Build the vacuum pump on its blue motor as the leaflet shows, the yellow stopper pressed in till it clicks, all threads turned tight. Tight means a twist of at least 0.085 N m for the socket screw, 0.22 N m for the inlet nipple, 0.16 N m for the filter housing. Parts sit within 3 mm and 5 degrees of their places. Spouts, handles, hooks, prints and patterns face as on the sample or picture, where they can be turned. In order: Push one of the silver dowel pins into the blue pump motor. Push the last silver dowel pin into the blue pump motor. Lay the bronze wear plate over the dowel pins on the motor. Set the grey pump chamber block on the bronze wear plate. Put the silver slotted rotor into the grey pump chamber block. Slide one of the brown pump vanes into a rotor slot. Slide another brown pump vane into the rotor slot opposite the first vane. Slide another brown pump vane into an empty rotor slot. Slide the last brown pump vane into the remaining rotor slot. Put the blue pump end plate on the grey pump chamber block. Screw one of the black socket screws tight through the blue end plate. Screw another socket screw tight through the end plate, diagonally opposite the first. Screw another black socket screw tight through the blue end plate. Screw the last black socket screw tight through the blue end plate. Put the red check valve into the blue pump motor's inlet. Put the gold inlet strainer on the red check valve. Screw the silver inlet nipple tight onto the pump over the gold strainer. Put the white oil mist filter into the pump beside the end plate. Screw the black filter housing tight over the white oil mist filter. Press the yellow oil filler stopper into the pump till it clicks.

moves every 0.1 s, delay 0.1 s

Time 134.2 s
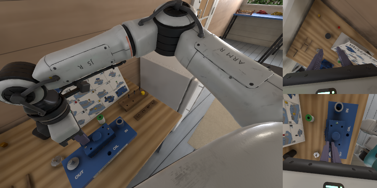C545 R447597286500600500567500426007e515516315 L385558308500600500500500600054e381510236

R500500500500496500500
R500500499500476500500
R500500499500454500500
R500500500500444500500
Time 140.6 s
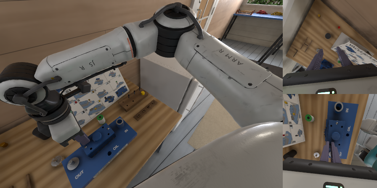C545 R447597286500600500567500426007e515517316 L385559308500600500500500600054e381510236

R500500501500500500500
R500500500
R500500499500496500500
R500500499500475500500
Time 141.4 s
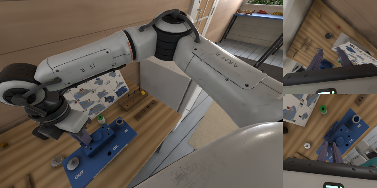C545 R447597286500600500600500495017e515520316 L385559308500600500500500600054e381510236

R500500500500442499500
R500500500500442500500
R500500500500442500500
R500500500500442500500
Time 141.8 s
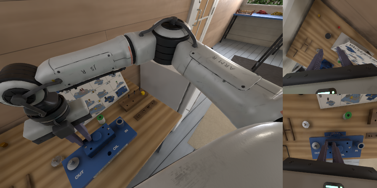C545 R447597286501600501568499573017e515524317 L385559308500600500500500600054e381510236

R499500500500441500500
R500500500500441500500
R501500500500442500500
R500500500500442500500
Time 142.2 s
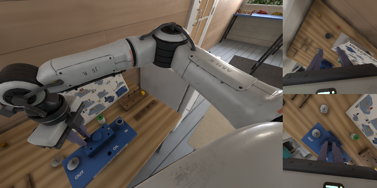C545 R447597286500600501498499600017e515526317 L385559308500600500500500600054e381510236

R500500500500442499500
R500500500500442499500
R500500500500442500500
R500500500500442500500
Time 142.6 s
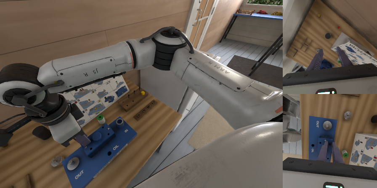C545 R447597286500600501416499554017e515528318 L385559308500600500500500600054e381510236

R500500500500441500500
R500501500500441499500
R500501500500442499500
R500500500500442500500
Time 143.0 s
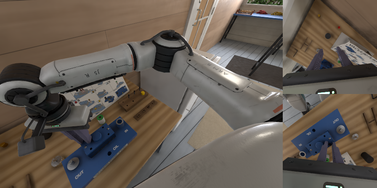C545 R447597286500600500402500480017e515530318 L385559308500600500500500600054e381510236

R500499500500442500500
R500500500500442500500
R500500500500446499500
R500500500500466499500
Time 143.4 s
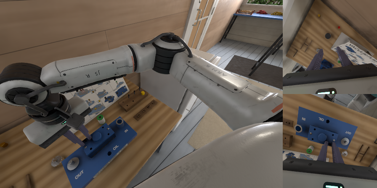C545 R447597286500600500459500409017e515531318 L385559308500600500500500600054e381510236

R500500499500487500500
hold
hold
R500500500500501500483
hold
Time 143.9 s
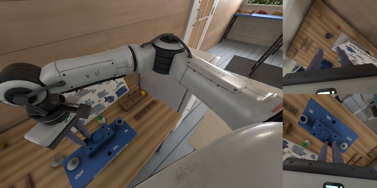C545 R447597286500600500470500405017e515531318 L385559308500600500500500600054e381510236

hold
hold
R500500500500504500500
R500500500500523500500
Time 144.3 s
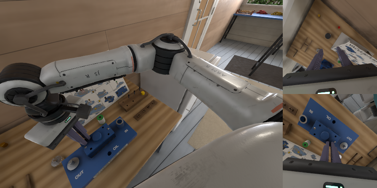C545 R447597286500600500470500405007e515531318 L385559308500600500500500600054e381510236

R500500500500545500500
R500500500500555500500
R500500500500556500500
R500500500500557500500
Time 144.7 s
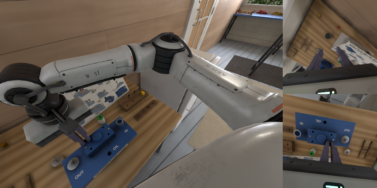C545 R447597286500600500418500443007e515530318 L385559308500600500500500600054e381510236

R500500500500557500500
R500500500500557500500
R500500500500557500500e500492499
R500500500500557500500
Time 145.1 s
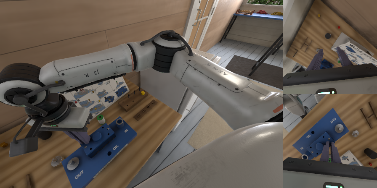C545 R447597286500600500403500525007e515528318 L385559308500600500500500600054e381510236

R500500500500557500500
R500500500501557500500
R500500500501557500500
R500500500500557500500
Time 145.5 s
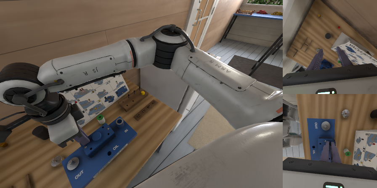C545 R447597286500600501455500589007e515526317 L385558308500600500500500600054e381510236

R500500500500557501500
R500500500500557501500
R500500500500557500500
R500500500500557500500
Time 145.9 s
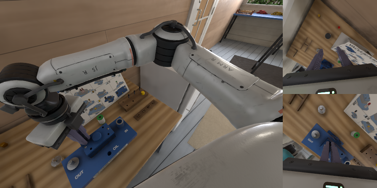C545 R447597286500600500528500596007e515524317 L385558308500600500500500600054e381510236

R500500500500557500500
R500500500500556500500
R500500500500557500500
R500500500500557500500
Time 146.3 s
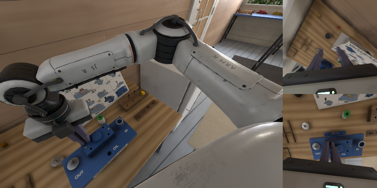C545 R447597286500600500590500543007e515522317 L385558308500600500500500600054e381510236

R500500500500555500500
R500500500500547500500
R500500500500536499500
R500500501500525500500
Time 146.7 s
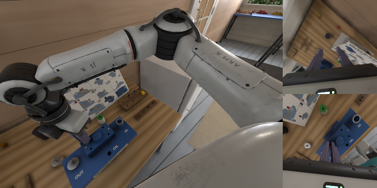C545 R447597286500600500594500467008e515519316 L385558308500600500500500600054e381510236

R500500500500517500500
R500500500500509500500
hold
hold
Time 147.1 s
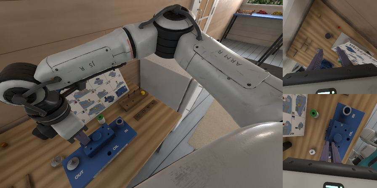C545 R447597286500600500582500443008e515518316 L385558308500600500500500600054e381510236

R500500500500500500514
hold
hold
hold
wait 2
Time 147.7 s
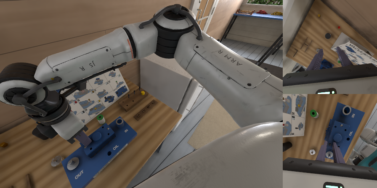C545 R447597286500600500582500442022e515518316 L385558308500600500500500600054e381510236

R500498500
R500489502500498500500
R500479506500494500500
R501474518500483500500
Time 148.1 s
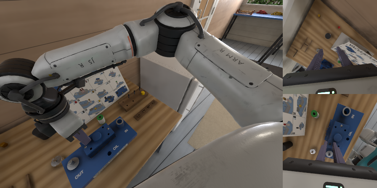C545 R447594287500600500583500445022e515517316 L385558308500600500500500600054e381510236

R503474530500470500500
R505482538500460500500
R507491543500454500500
R509498544500452499500
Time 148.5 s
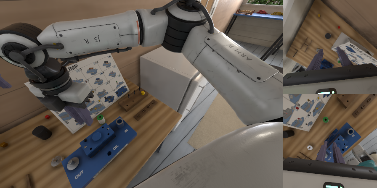C545 R449585303500600500600500498022e522516319 L385558308500600500500500600054e381510236

R511503544501452500500
R512507543501451500500
R513508543500451500500
R514510542500452500500
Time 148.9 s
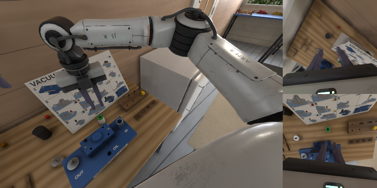C545 R454587322500600500576500565022e529522323 L385558308500600500500500600054e381510236

R516512541501452500500
R517515541501451500500
R518516540500451500500
R520518540500451500500
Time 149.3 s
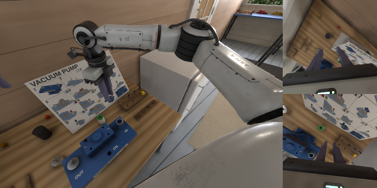C545 R461592337500600500523500597022e534526326 L385558308500600500500500600054e381510236

R521520539500452500500
R522522539501452500500
R523524537501453500500
R522525533500458500500
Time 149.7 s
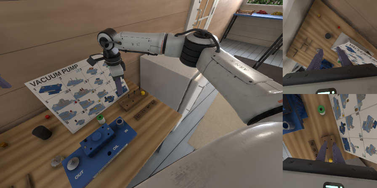C545 R472602356500600500446500584022e541533328 L385558308500600500500500600054e381510236

R518524526500465500500
R513521517501476500500
R507516509501487500500
R503509504500495500500
